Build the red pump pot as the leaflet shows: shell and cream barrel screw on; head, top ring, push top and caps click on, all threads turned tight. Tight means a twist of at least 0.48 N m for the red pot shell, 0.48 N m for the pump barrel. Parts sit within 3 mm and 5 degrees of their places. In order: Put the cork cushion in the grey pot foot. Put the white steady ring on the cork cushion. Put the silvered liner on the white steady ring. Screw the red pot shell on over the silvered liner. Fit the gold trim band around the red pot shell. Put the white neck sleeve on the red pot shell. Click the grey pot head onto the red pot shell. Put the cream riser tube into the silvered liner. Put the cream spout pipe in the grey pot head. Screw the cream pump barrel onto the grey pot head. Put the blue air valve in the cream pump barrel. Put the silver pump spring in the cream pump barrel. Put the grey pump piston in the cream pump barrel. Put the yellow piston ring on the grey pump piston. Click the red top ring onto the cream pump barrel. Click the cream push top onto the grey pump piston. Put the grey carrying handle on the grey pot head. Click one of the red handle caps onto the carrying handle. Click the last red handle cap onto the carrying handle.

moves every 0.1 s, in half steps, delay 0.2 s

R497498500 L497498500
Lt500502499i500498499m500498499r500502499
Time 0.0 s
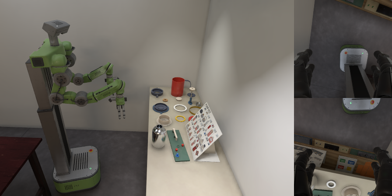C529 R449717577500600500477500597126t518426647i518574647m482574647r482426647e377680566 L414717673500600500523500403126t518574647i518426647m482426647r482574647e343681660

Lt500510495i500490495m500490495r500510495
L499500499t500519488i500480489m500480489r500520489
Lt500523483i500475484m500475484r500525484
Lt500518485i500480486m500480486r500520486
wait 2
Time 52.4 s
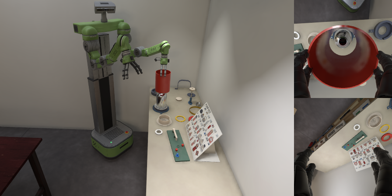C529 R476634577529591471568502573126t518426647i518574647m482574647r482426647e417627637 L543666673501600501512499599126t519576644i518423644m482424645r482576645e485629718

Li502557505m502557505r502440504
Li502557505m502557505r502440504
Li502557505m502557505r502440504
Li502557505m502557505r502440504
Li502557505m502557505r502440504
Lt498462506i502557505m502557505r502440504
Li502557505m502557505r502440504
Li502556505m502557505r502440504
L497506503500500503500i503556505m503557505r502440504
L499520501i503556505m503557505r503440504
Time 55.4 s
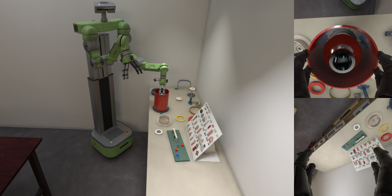C529 R476633577529591471568502573126t518426647i518574647m482574647r482426647e417627637 L543718673499600500512500599126t519576644i518423644m482424645r482576645e483659720

Li503556505m503556505r503440504
L497504500499512499500t497469507i503545507m503545507r503450507
L496504502499534499500t497477506i503533507m503534507r503462507
L496504502499564499500t497481506i503526507m503526507r503469508
L497504500500590500500t497485505i503521506m503522506r503474507
L497504500500608500500t497487505i503518506m503518506r503477507
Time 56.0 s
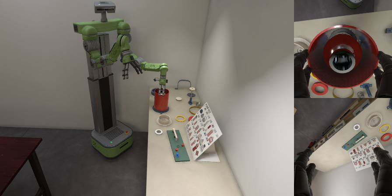C529 R476633577529591471568502573126t518426647i518574647m482574647r482426647e417627637 L543718673500600500527500596126t518577644i518423644m482424645r482576645e482659720

L497504503499614501500t497488504i503515505m503516505r503479506
L497502503497614500500t498490503i503514505m503514505r503481506
L499502501500616500500t498491503i503513505m503513505r503483506
L496502502500616500500i503512505m503513505r503484506
L496502502499614501500t499493503i503512505m503513505r503485505
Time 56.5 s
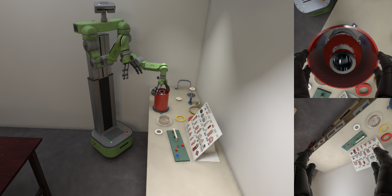C529 R476633577529591471568502573126t518426647i518574647m482574647r482426647e417627637 L543718673500600500595500532126t518577644i518422644m482422644r482577645e482656720

L497502503499612501500i503512505m503513505r503485505
L497502503500612500500t499493502i503512504m503512504r503485505
L497502503500614500500i503512504m503512504r503486504
L497500503500614500500i503511504m503512504r503486504
L499500501500614500500t499494502i503511504m503512504r503487504
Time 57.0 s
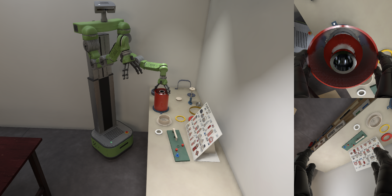C529 R475633577529591471568502573126t518426647i518574647m482574647r482426647e417627637 L543718673500600500576500436126t518577644i518421644m482422644r482577645e482653720

L499500501500612500500i503511504m503512504r503487505
L499498501500612500500i502511505m503512505r503487505
L500498503500614500500i502512505m502512505r502487505
L499498501500614500500i502512505m502512505r502487505e507494496
L499500501500612500500i502512505m502512505r502487505
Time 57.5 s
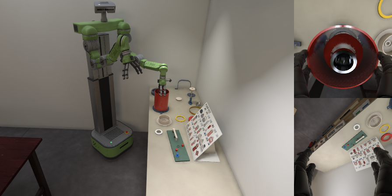C529 R475633577529591471568502573126t518426647i518574647m482574647r482426647e417627637 L543718673500600500484500401126t518577644i518421643m482422644r482577644e482649720

L499498501500612500500i502512504m502512504r502487504
Re503498497 L500498500500614500500i502512504m502512504r502487504e507496496
L500498500500602500500i502512504m502512504r502487504
L499498501500578500500i502511504m502512504r502487505
L497500500500550500500t500497502i501506503m501506503r501494503
